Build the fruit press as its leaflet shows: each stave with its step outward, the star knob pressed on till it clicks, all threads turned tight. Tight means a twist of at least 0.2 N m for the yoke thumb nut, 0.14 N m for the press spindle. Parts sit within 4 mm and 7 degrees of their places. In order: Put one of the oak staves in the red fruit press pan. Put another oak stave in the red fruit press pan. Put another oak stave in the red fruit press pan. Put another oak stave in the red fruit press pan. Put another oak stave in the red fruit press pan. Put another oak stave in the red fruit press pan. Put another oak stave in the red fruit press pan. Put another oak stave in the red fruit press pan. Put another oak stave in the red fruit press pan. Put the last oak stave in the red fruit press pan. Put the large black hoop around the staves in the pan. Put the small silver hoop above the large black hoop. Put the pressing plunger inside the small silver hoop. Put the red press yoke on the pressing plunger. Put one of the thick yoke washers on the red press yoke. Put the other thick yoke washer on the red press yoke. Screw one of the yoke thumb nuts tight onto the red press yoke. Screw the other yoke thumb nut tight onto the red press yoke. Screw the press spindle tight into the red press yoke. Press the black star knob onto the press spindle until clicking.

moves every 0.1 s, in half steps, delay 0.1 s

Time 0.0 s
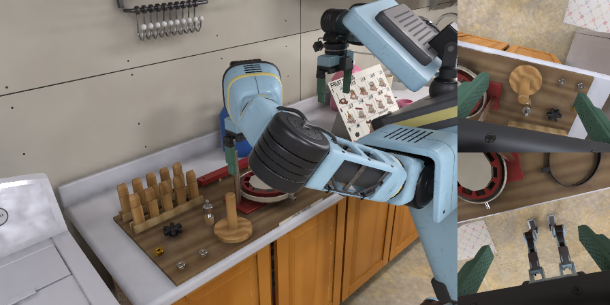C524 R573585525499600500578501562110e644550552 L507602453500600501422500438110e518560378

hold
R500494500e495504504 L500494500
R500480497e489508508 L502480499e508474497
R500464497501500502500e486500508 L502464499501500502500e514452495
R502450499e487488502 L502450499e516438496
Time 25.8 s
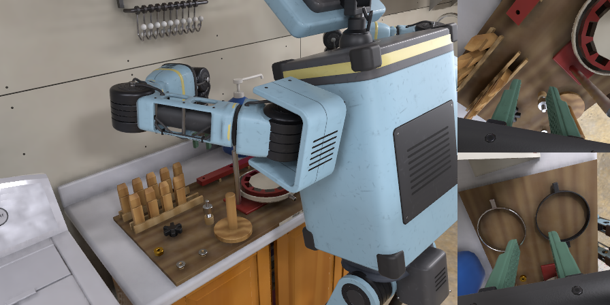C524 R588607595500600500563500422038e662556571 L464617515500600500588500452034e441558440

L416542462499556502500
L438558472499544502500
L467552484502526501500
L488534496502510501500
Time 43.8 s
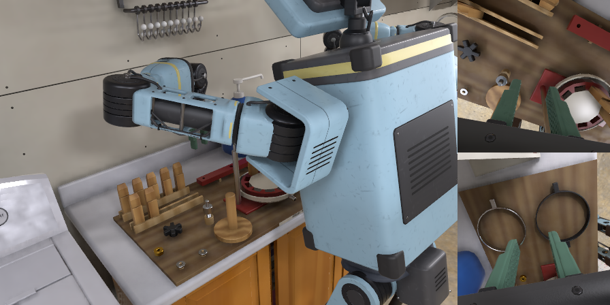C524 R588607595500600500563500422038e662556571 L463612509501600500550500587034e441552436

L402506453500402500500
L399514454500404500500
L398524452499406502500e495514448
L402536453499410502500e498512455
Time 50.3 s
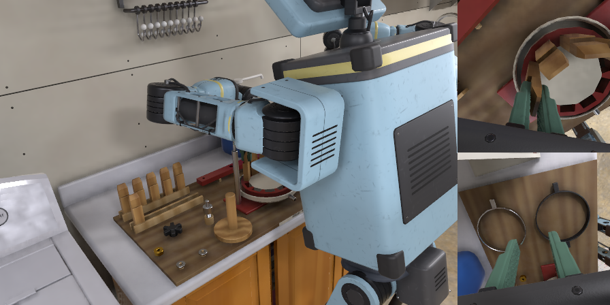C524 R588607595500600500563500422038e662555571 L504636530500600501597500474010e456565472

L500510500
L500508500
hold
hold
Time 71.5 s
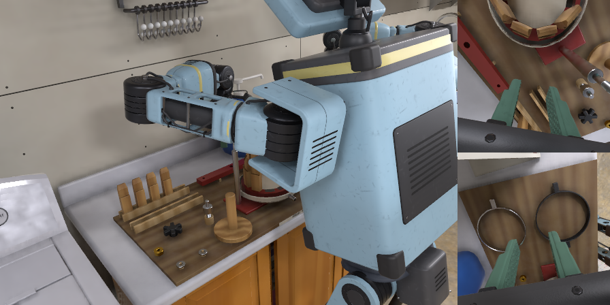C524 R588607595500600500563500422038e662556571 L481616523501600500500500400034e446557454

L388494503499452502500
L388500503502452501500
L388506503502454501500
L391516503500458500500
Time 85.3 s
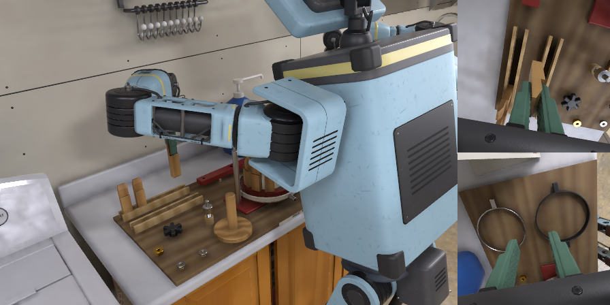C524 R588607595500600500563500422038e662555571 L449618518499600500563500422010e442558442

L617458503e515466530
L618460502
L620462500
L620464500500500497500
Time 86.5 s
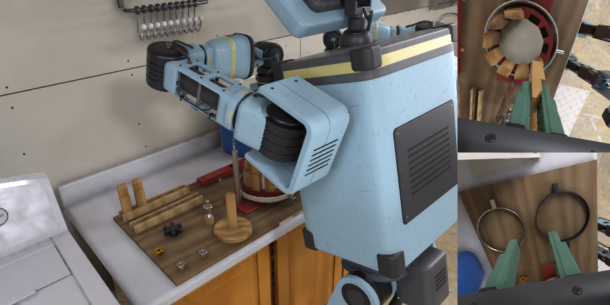C524 R588607595500600500563500422038e662555571 L527606514500600500563500422010e463544475

L514608496
L504598498
L500570500
L500540500
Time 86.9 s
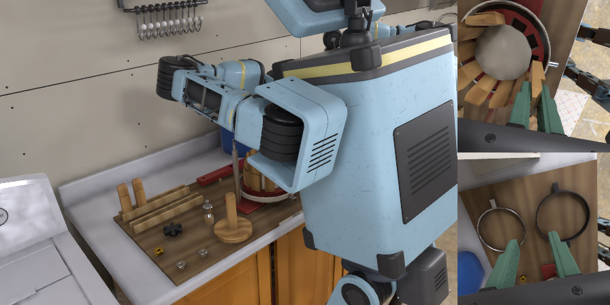C524 R588607595500600500563500422038e662555571 L530628513500600499563499422010e464555479

L500518500
hold
hold
hold
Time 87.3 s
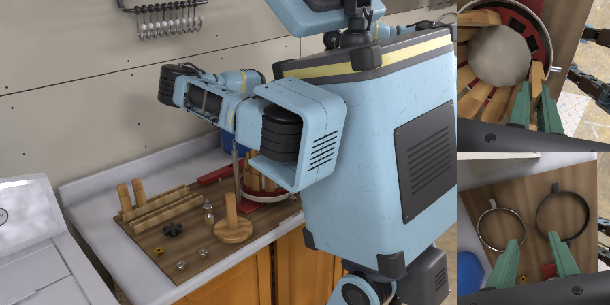C524 R588607595500600500563500422038e662555571 L530631513500600500563500422010e464556480

L497502500
L497506500
L497510500
L499512502500502500500
L499512502
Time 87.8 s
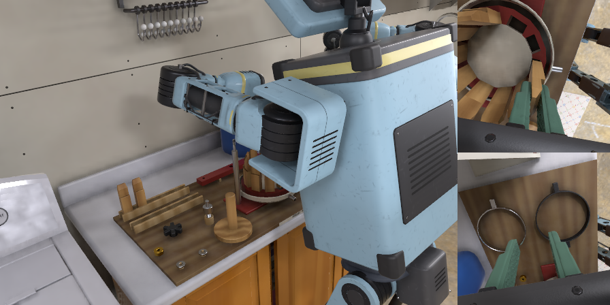C524 R588607595500600500563500422038e662555571 L529633513500600500562500422010e464557480

L500512500
L500510500
L500510500
L500512500
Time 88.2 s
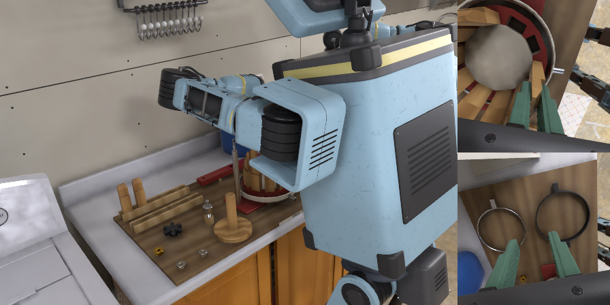C524 R588607595500600500563500422038e662555571 L529635513500600500562500422010e464559480

L500512500
L500512500
L500510500
L500510500
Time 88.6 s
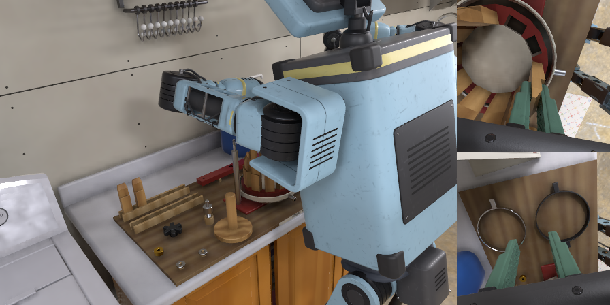C524 R588607595500600500563500422038e662555571 L529638513500600500562500422010e464560480

L498510499
L498508499
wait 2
L500500500
hold
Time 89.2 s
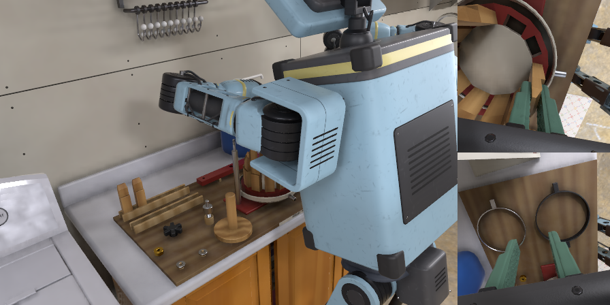C524 R588607595500600500563500422038e662555571 L529639513500600500562500422010e464561480

hold
hold
L500500500500500500520
hold
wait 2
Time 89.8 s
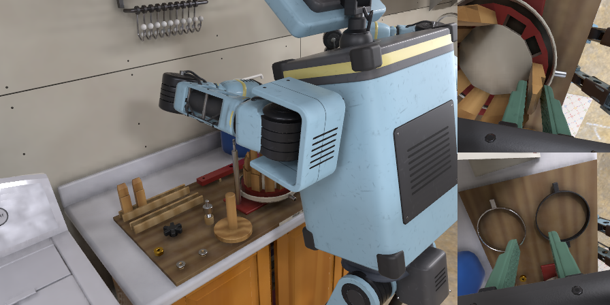C524 R588607595500600500563500422038e662555571 L529639513500600500562500422027e464561480

hold
hold
hold
hold
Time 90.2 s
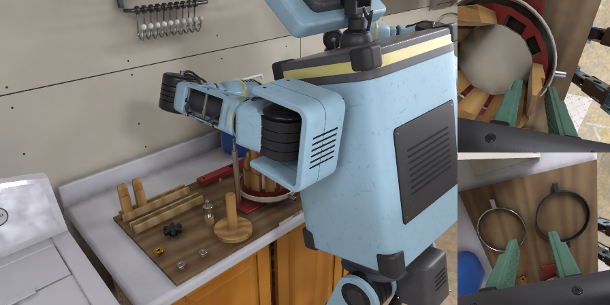C524 R588607595500600500563500422038e662555571 L529639513500600500562500422030e464561480

L500482500
L494460501500500500504
L476432504
L453414511
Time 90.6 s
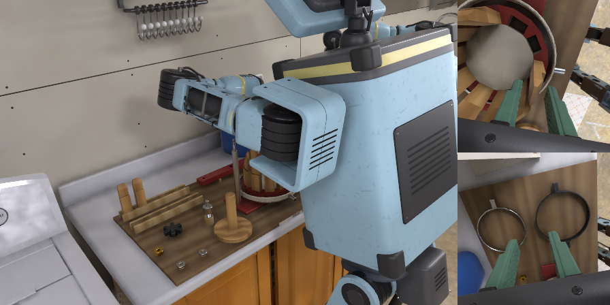C524 R588607595500600500563500422038e662555571 L528633513500600500562500422034e463559480

L424422519
L403444523499500502500
L389464524
L385476524
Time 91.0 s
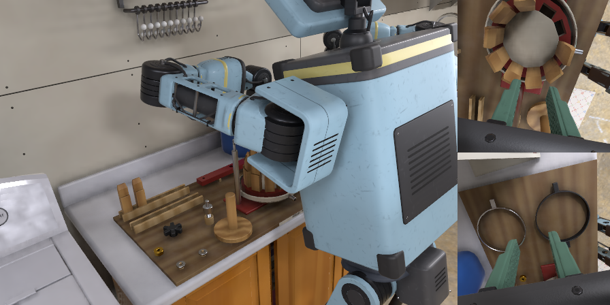C524 R588607594500600500563500422038e662555571 L511618517500600500562500421034e456551469

L381484518502498501500e466496440
L379488511
L379492504
L380496497499500502500
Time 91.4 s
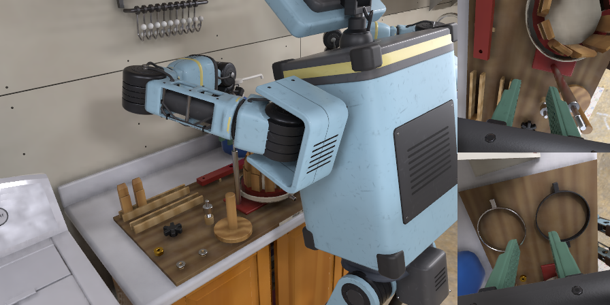C524 R588607595500600500563500422038e662555571 L486614521500600500563500422034e448551456

L379498491
L379500486
L380502481
L381504480e488506460
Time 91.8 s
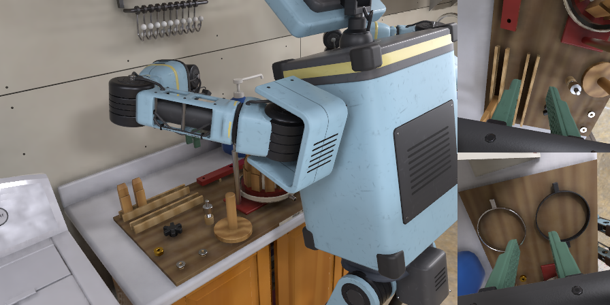C524 R588607595500600500563500422038e662555571 L460614518500600500562500422034e443554445

L382508478
L383512477500498503500
L385522475
L389530476
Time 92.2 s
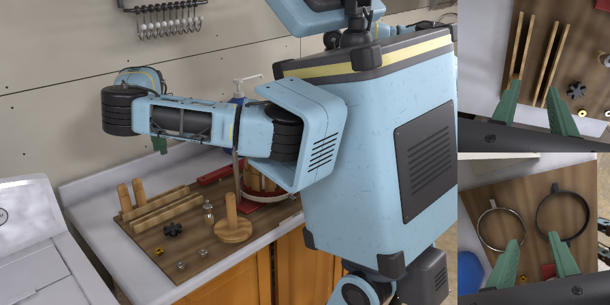C524 R588607595500600500563500422038e662555571 L431617512500600500563500422034e441558436

L406548480
L430560485
L463554491
L488536499
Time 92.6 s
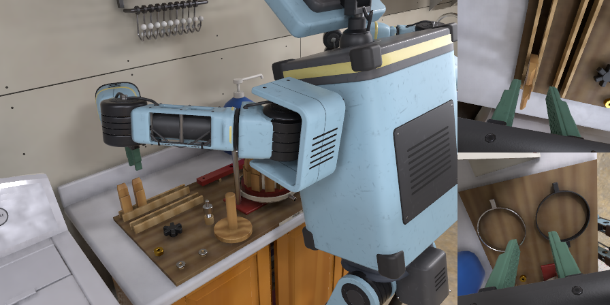C524 R588607595500600500563500422038e662555571 L416628509500600500563500422034e440564437

L499518502
hold
hold
hold
L502518501498502499492
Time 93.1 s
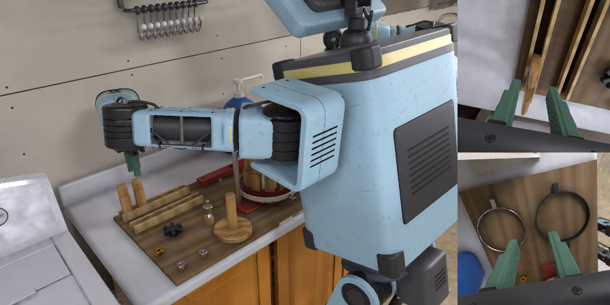C524 R588607595500600500563500422038e662555571 L416630509500600500563500422034e440565437

L503538502
L502550501
L499548502e501514508
L500544500
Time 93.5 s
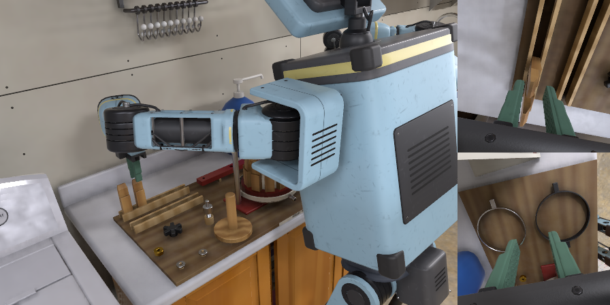C524 R588607595500600500563500422038e662555571 L416638509500600500563499422026e440568439

L500536500
L500520500
L500508500
hold
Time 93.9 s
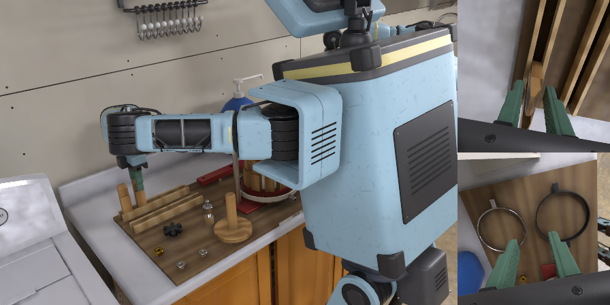C524 R588607595500600500563500422038e662555571 L416644509500600500563500422026e441570440

L500500500500500500474
hold
hold
hold
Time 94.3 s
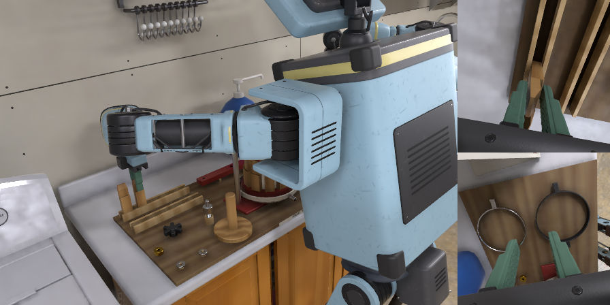C524 R588607595500600500563500422038e662555571 L416644509500600500563500422011e441570440

hold
hold
L500482500
L503462500
L512436501500496500500
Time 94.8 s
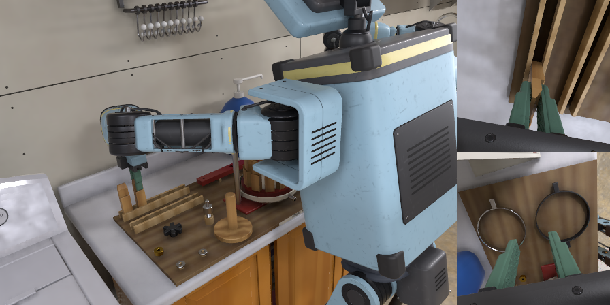C524 R588607595500600500563500422038e662555571 L416642510500600500563500422010e440569439

L526420505500494500500
L558420513500488500500
L590432518500484500500
L608448521498482499500
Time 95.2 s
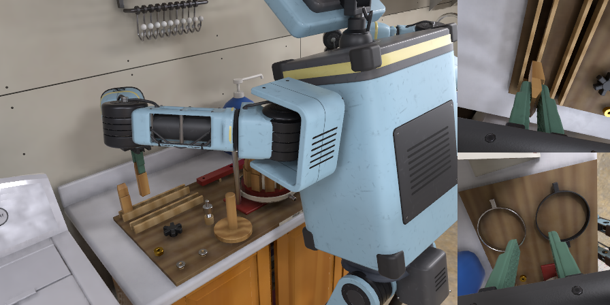C524 R588607594500600500563500422038e662555571 L425626511500600500568500426010e440561437

L614458521498480499500e507468513
L618464519501478498500e508468519
L618464515501476498500
L621468511500476497500
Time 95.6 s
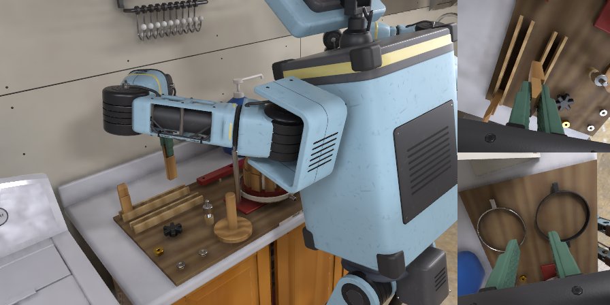C524 R588607595500600500563500422038e662556571 L449617515500600500578500438010e442555440

L618464512501476498500
L619466510501476498500
L621468509498476499500e526466548
L621466509498476499500e530460552
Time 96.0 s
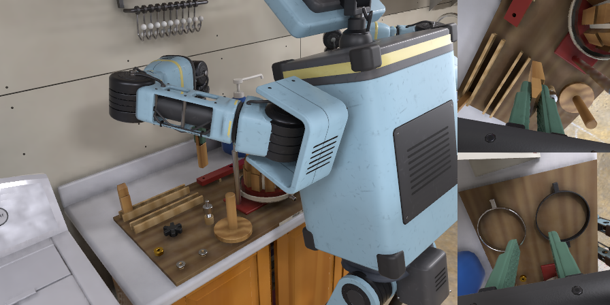C524 R588607595500600500563500422038e662555571 L472611518500600500587500451010e444551446

L619466507501478498500
L619472507500480497500
L621472509500482497500
L622478507500486500500
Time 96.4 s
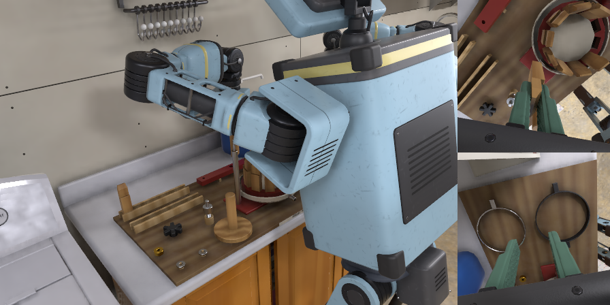C524 R588607595500600500563500422038e662555571 L501603520500600500594500467010e454542462

L623488505500490500500
L620508506e565482569
L610532506501498498500e565496566
L579568504e548522556
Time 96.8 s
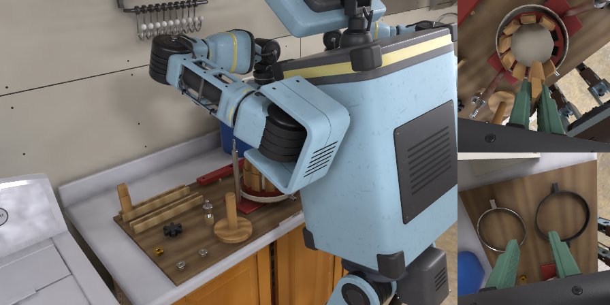C524 R588607595500600500563500422038e662555571 L527603521499600500596501473010e468538477

L544598502e527544544
L516608500e511554531
L503598500e504552521
L500568500e503534512
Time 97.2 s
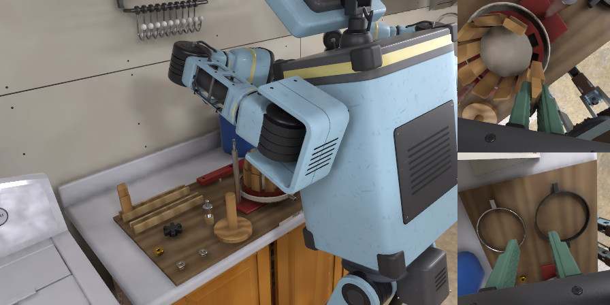C524 R588607595500600500563500422038e662556571 L535620522500600500596500474010e472546484

L500540500
L500518500
L499504502500500500500
L498502499
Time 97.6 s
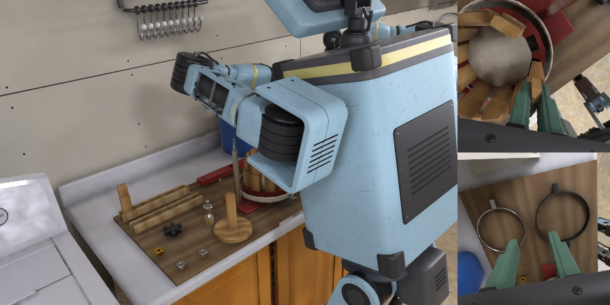C524 R588607595500600500563500422038e662555571 L535631522500600500596500474010e472551486

hold
hold
hold
L500502500
L499506502
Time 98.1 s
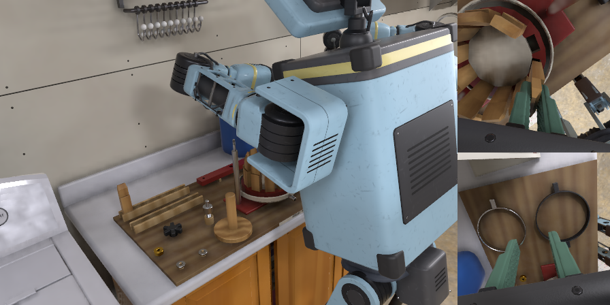C524 R588607595500600500563500422038e662555571 L535631522500600500596500474010e472551486

L499510502
L500512503
L502512501
L500512500
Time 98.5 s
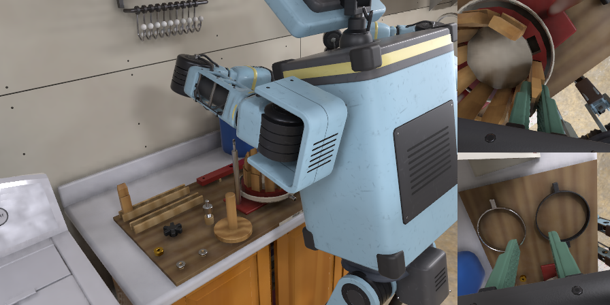C524 R588607595500600500563500422038e662555571 L535633522500600500596500474010e472553486

L500510500
L500510500
L500512500
L500512500
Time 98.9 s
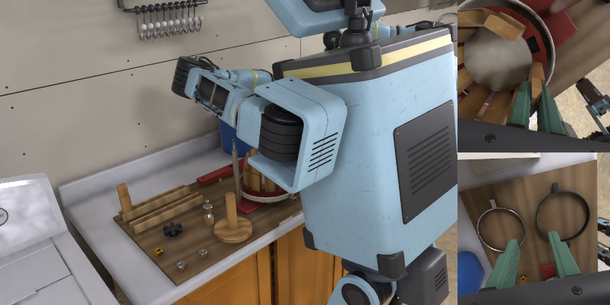C524 R588607595500600500563500422038e662555571 L535636522500600500596500474010e473554487

L500510500
L500510500
L500512500
hold
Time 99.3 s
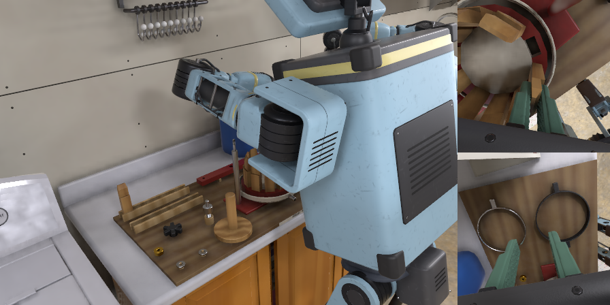C524 R588607595500600500563500422038e662555571 L535638522500600500596500474010e473555487

hold
L500500500500500500520
hold
hold
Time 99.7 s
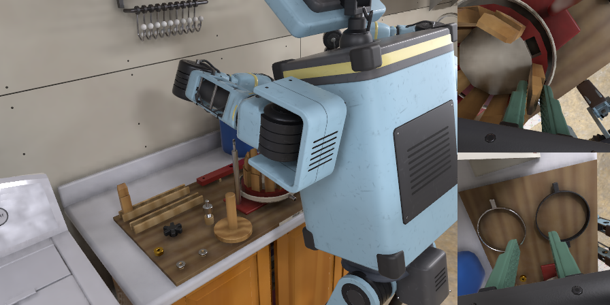C524 R588607595500600500563500422038e662555571 L535639522500600500596500474025e473556487

hold
hold
hold
L499480502500502500504
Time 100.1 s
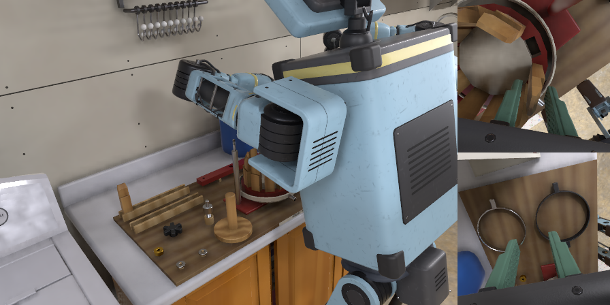C524 R588607595500600500563500422038e662555571 L535639522500600500596500474030e473556487

L494456501500504500500
L474428500500506500500
L450414499500510500500
L420426498500512500500
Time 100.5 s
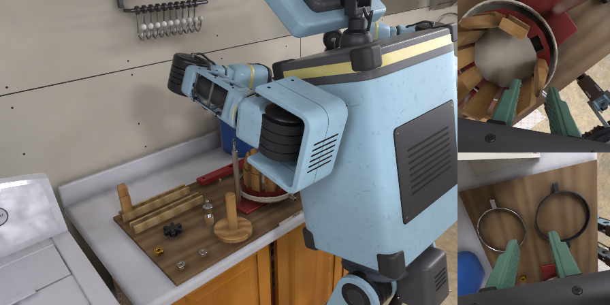C524 R588607595500600500563500422038e662555571 L530625522500600500595500469034e468549482

L396452497499514502500
L382474498499514502500
L379486499500514500500e444500425
L377492495500516500500
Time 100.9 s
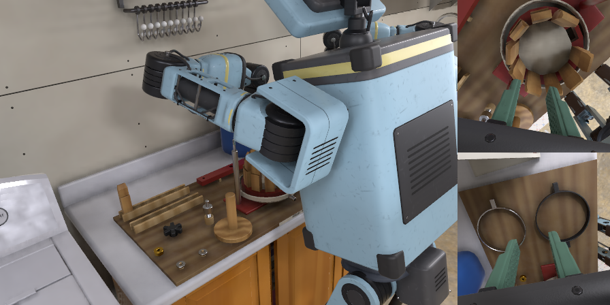C524 R588607595500600500563500422038e662555571 L506617521500600500591500459034e455547466

L378494490499516502500
L379498486499516502500
L378496483500518503500
L378496480500518503500
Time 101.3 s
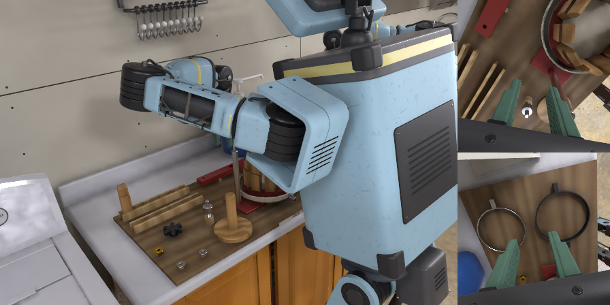C524 R588607595500600500563500422038e662555571 L480616518500600500585500448034e446550450

L379498479499518502500
L379498479500518500500e482508445
L379498476500516500500
L380496474500516503500
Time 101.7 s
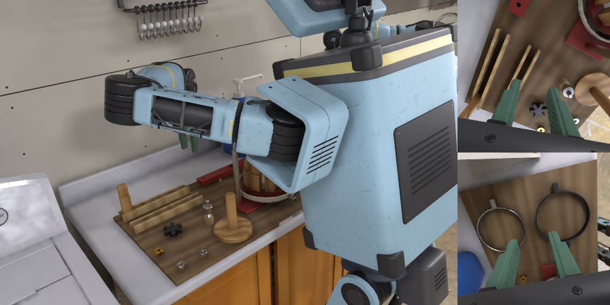C524 R588607595500600500563500422038e662555571 L454616513501600500578499437034e442552438

L381498473500516503500
L381502470499516502500
L381508470499516502500
L383516471499514502500e497512490
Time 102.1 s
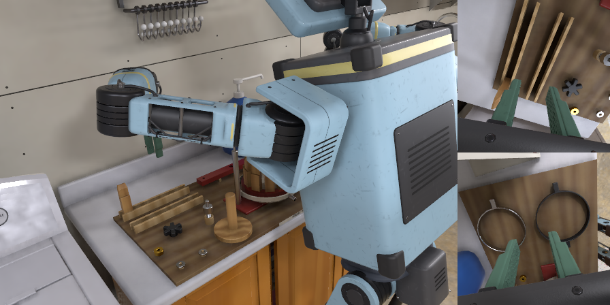C524 R588607594500600500563500422038e662555571 L431616508500600500571500429034e440555432

L387526472499512502500e497514500
L406546477499512502500e498522509
L430562483500510500500
L461552492502506501500
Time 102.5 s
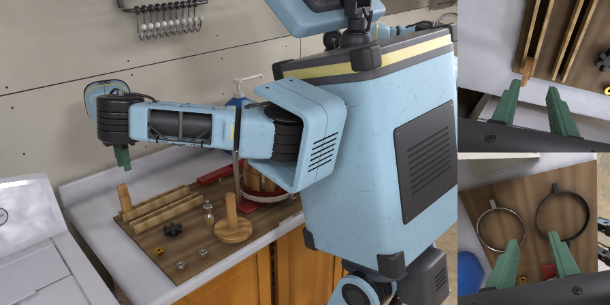C524 R588606595500600500563500422038e662555571 L408625501501600500564499423034e440561433

L487540497
L499518502
hold
hold
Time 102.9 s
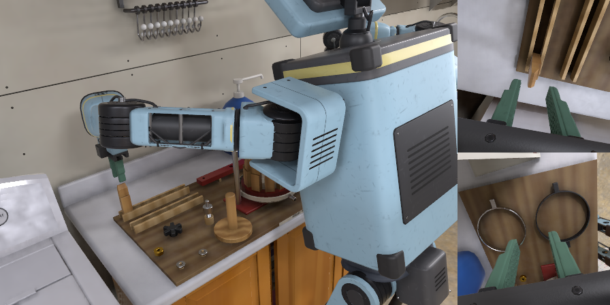C524 R588607595500600500563500422038e662555571 L406630501500600500563500422034e440563433

hold
L503520502500500500492
L503540502
L503552502
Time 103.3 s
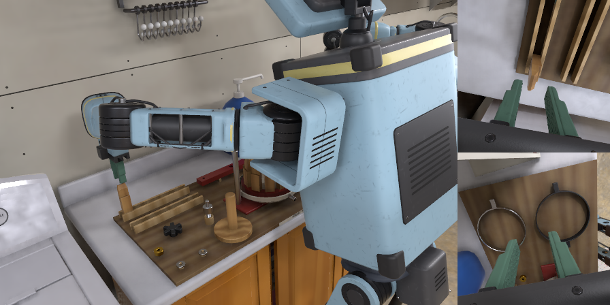C524 R588607595500600500563500422038e662555571 L406634501500600500563500422026e440565434

L500550503
L499544502
L500536500
L500520500
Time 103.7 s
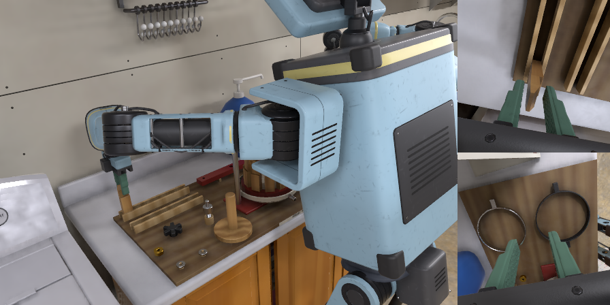C524 R588607595500600500563500422038e662555571 L406643502500600500563500422026e440569435

hold
L500500500
L500500500500500500474
hold
hold
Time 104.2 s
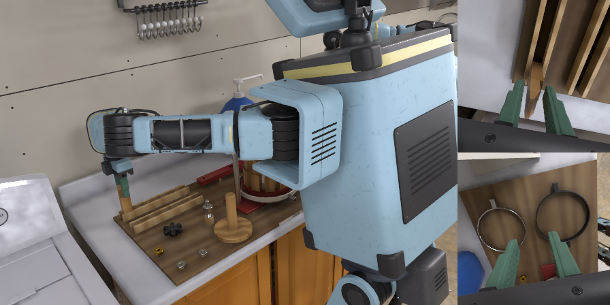C524 R588607595500600500563500422038e662555571 L406645502500600500563500422012e440570436

hold
hold
hold
L500484500
L503462500500498500500
